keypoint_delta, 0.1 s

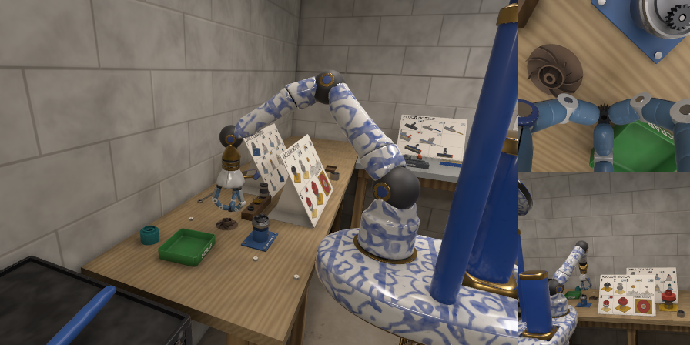R -81 457 937, -1 100 1, -22 1 -98, 11, tips 0 -13 133, 12 7 132, -11 6 132. Base. Camera 1416, 1 32 95, 100 -3 0

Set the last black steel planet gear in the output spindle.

R546490485503501486504500508t500505497i493496496m507496495 B500500500
